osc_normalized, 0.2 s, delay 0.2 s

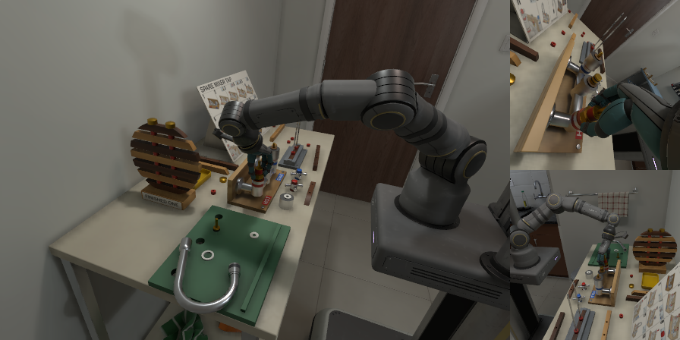R 504 34 97, 0 0 -100, -45 -90 0, 26, tips 13 19 105, 20 58 105, 6 58 106. Base. Camera 303 693 493, 27 -83 -49, -94 -34 6

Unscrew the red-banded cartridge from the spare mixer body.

[0.005, 0.002, -0.003, -0.001, 0.000, 0.027, 0.80, 0.006, 0.041, -0.013, -0.001, -0.021, -0.006, 0.000, -0.013, -0.008, 0.000, 0.000, 0.000]
